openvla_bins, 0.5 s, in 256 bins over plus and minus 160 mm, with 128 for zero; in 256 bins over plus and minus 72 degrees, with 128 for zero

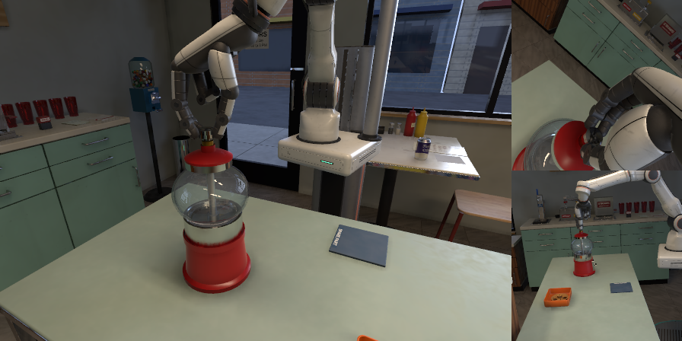R -91 -80 521, 0 93 36, -95 -11 29, 21, tips 22 45 176, 34 88 178, 9 88 177, -15 61 79, -31 59 72. Base. Camera 450, -1 -93 -38

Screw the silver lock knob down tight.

128 128 127 128 186 151 11 128 128 128 128 128 128 128 128 128 128 128 128 128 128 128 128 128 128
